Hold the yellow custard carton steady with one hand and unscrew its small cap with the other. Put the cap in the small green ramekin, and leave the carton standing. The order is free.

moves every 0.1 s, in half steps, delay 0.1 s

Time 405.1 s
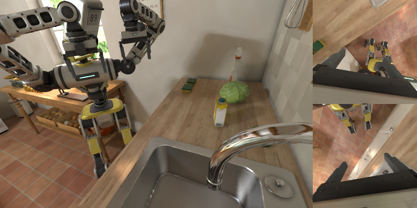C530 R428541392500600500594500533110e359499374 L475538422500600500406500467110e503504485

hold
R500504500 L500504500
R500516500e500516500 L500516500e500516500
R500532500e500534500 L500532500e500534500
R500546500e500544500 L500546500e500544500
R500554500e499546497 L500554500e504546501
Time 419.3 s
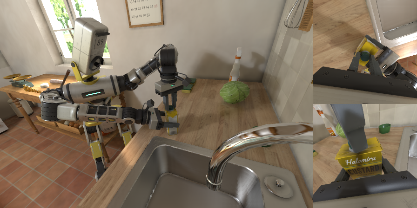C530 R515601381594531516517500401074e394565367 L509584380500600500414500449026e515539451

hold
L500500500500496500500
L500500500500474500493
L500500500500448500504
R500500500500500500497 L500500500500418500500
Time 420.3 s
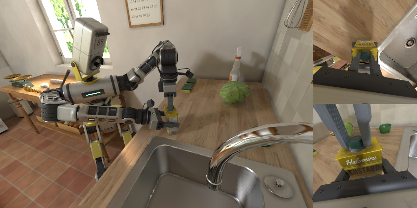C530 R515601381593532516517500402073e394566366 L509583380499600500505500400026e512534452

L500500500501388498500
L500498500500388500500e490486500
L502498501500388500500e497494501
L502498501500390500500e497496501
L500498500500388500500e496496499
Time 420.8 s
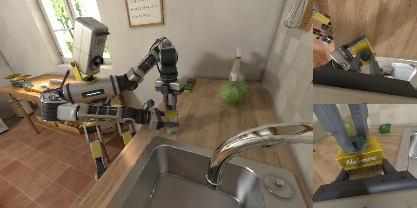C530 R515601381593532516517500401073e394565367 L509583380500600500589500454026e509530452

L500498500500388500500e500502500
L500498500500388500500e498500499
L500498500500388500500e500500500
L499498502500388500500e503500499
L499498502500388500500e500498500
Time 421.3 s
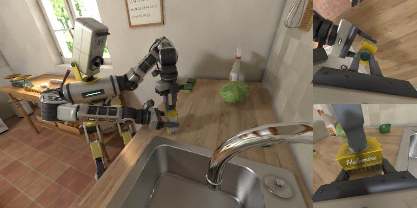C530 R515601381594531516517500401073e394566367 L509583380500600500584500554026e509530452

L499498502500388500500e501502498
L500498500502388501500e498500499
L500498500501388503500e500500500
L500498500500388500500e500502500
L500498500500390500500e500500500
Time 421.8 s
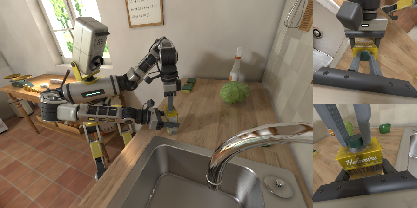C530 R515601381594531516517500401073e394566367 L509583380500600500495500600026e509530452

L500498500500390500500e497498501
L500498500500388500500e497494501
L500498500500390500500
L500494500500416500500
L498490499500446500500
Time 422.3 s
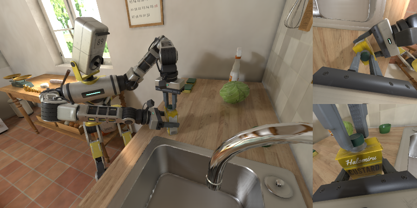C530 R515601381594531516517500401073e394566366 L509583380500600500413500549026e508528452

L500492500500472500500
hold
L500500500
hold
L500498500
L500490500e502504501
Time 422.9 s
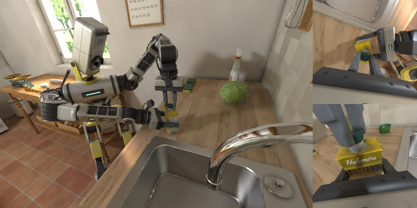C530 R515601381594531516517500401073e394566367 L509581380500600500406500533026e505525452

L501478498
L519470496498504499500
L541466489498510496500
L567482483493526488500
L583504477489544480500
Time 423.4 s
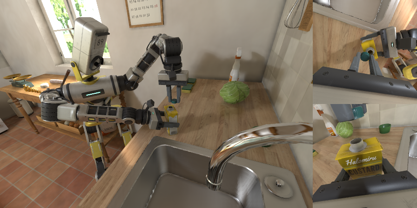C530 R515601381594531516517500401073e394566367 L516574378502600499408503539026e505526451

R500500500 L588516478490554476500
L583516477492556473500
L581514478493556468500
L581514478495554468500
L581512478498554467500e522526503
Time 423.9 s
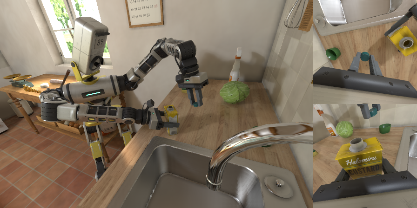C530 R515601381594532516517500401073e394565367 L538578372522596485441526577026e510531451

L581512478499554466500
L581512478500552464500
L581512478503550463500
L578512478507550461500
L578512478508548460500
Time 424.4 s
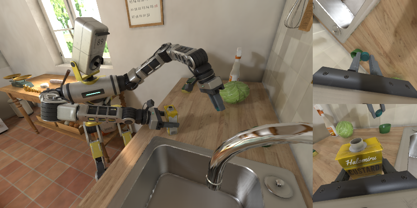C530 R515601381594532516517500401073e394565367 L560582366541586470494535594026e515537451

L578516478509546458500
L577518480513544456500
L577520480514542454500
L574524480514540454500
L570532483514534461500
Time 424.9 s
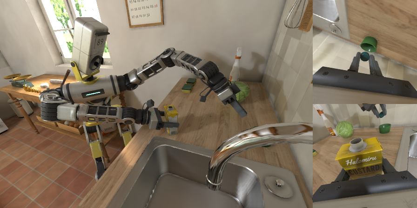C530 R515601381594532516517500401073e394565367 L582586360558570459544515588026e518544448

L563538482510524471500
L546534486505514482500
L527524492503506492500
L511512498
L503504499
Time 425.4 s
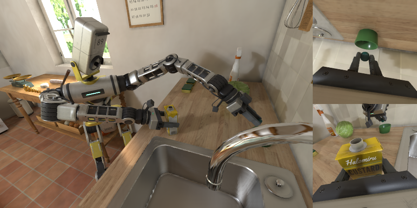C530 R515601381594532516517500401073e394565367 L594594357564562454560499580026e520551442

hold
hold
R500500500501500498521 L503508495
L508518491
R500500500500500500500 L516532487
R500500500 L520540485
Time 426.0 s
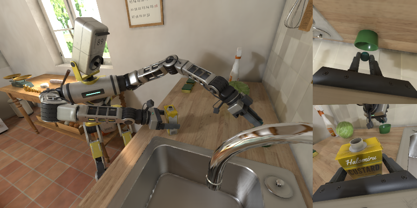C530 R515601381594531516517500401094e394566366 L595596356563562454559499580026e520552440

L520540485
L518534488
L513524492
L509514494
L502506497
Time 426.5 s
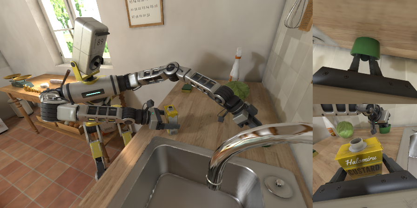C530 R515601381594531516517500401094e394566366 L600606352563562454559499580026e520560433

L500502500
hold
hold
L502500501500500500510
L500500500500500500504
R496498499 L499496502
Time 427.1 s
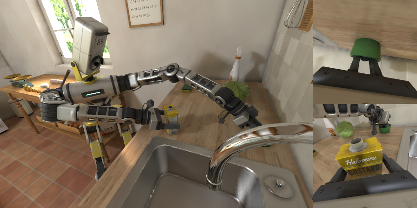C530 R515601381594531516517500401094e394566366 L600607352563562453560500580035e520561432

R488496497 L494490505
R473492494 L489480509
R454486493 L483470510
R436480490 L478458514e502472536
R424470487 L472446520
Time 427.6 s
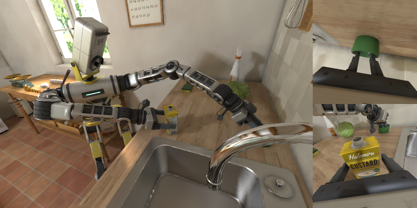C530 R509599380594531516517500401094e389561364 L598603354563562454559500580030e520557436

R427466486 L470440523
R436466488 L468440522
R452474492 L475452519
R469482496 L484468513
R484490499 L493484507
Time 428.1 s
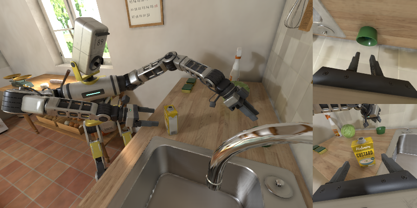C530 R491591377594531516517500401094e373549360 L591588359563562453560500580030e520548447

hold
hold
hold
R500500500
hold
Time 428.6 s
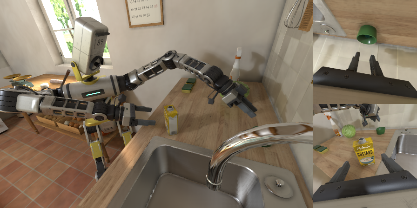C530 R489590377594531516517500401094e370548359 L590586360563562454559500580030e519547448

hold
hold
hold
hold
hold
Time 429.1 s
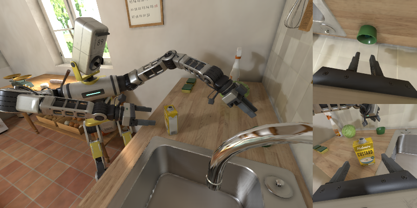C530 R489590377594531516517500401094e370548359 L590586360563562454559500580030e519547448

done
